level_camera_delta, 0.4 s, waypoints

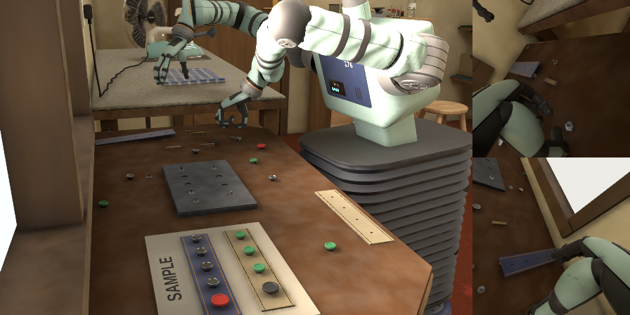R -176 242 1337, 0 100 0, -64 0 -77, 81, tips 13 -10 103, 18 89 104, 3 90 105. L -12 368 1252, 0 100 0, 100 0 -9, 10, tips 14 -23 90, 15 -56 92, 5 -36 63. Base. Camera 406, 0 34 94, 100 0 0

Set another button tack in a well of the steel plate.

R500500500500500500500t500500500 L500528505501499501501t500500500i500500500m500500500 B500500500
